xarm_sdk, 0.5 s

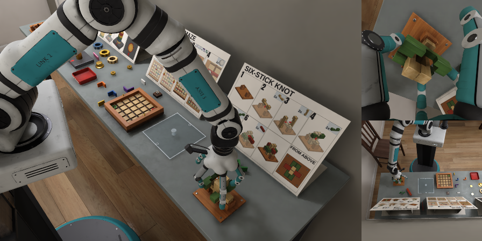R 547 -194 92, 0 0 -100, 100 -7 0, 90, tips 0 -55 147, 89 -29 145, 33 46 147, -28 38 146, -89 -29 145. Base. Camera 210 -630 862, 31 66 -69, 91 -42 0
arm.set_servo_cartesian([546.6, -194.5, 91.9, -179.8, 0.0, 85.8])
arm.set_gripper_position(486)
arm.move_thumb(0.0, -55.4, 146.7)
arm.move_index(89.0, -28.9, 145.2)
arm.move_middle(33.2, 46.3, 146.6)
arm.move_ring(-28.0, 38.1, 145.7)
arm.move_little(-89.0, -29.1, 144.9)
base.move(0.0, 0.0, 0.0)

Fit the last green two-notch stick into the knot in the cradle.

arm.set_servo_cartesian([546.6, -195.4, 87.4, -179.9, 0.0, 85.8])
arm.set_gripper_position(405)
arm.move_thumb(0.0, -48.7, 145.8)
arm.move_index(88.6, -28.8, 145.3)
arm.move_middle(29.5, 36.8, 145.6)
arm.move_ring(-28.2, 38.2, 145.6)
arm.move_little(-89.1, -29.1, 144.8)
